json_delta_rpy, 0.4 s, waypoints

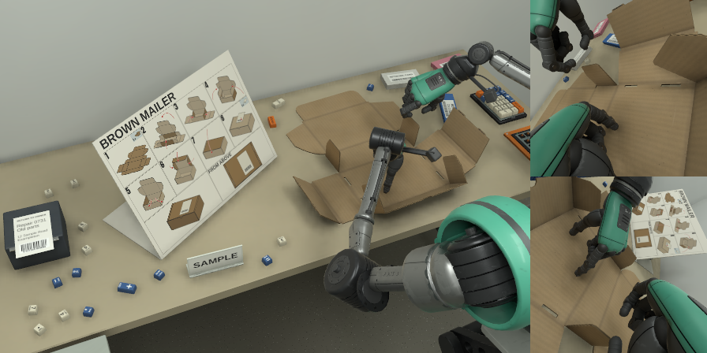R 628 -117 96, 33 1 -94, 5 100 3, 16, tips 17 25 106, 17 69 108, 6 43 74, -10 41 66, -21 39 59. L 535 4 17, 0 -1 -100, -71 71 0, 54, tips 13 0 125, 15 -94 126, 6 -44 65, -10 -42 59, -22 -41 53. Base. Camera -314 752 1089, 64 -31 -70, -43 -90 0

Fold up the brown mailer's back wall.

{"right": {"position": {"x": 30.7, "y": -0.3, "z": -43.1}, "rotation": {"roll": -0.4, "pitch": -5.4, "yaw": 0.0}, "grip": 0.17, "thumb": {"thumb_x": 0.0, "thumb_y": -0.1, "thumb_z": 0.0}, "middle": {"middle_x": -0.7, "middle_y": 0.0, "middle_z": 0.0}, "ring": {"ring_x": 0.0, "ring_y": 0.0, "ring_z": -0.5}, "little": {"little_x": -0.2, "little_y": -0.1, "little_z": -0.4}}, "left": {"position": {"x": -1.5, "y": 3.7, "z": -20.4}, "rotation": {"roll": -0.3, "pitch": -0.1, "yaw": 0.1}, "grip": 0.61, "thumb": {"thumb_x": 1.0, "thumb_y": 3.0, "thumb_z": 0.0}, "index": {"index_x": 0.0, "index_y": -3.0, "index_z": -0.8}, "middle": {"middle_x": 0.0, "middle_y": 0.1, "middle_z": 3.3}, "ring": {"ring_x": 0.0, "ring_y": 1.1, "ring_z": 3.1}, "little": {"little_x": 0.9, "little_y": 1.2, "little_z": 3.1}}, "base": {"forward": 0.2, "left": -0.4, "turn_left": 0.0}}
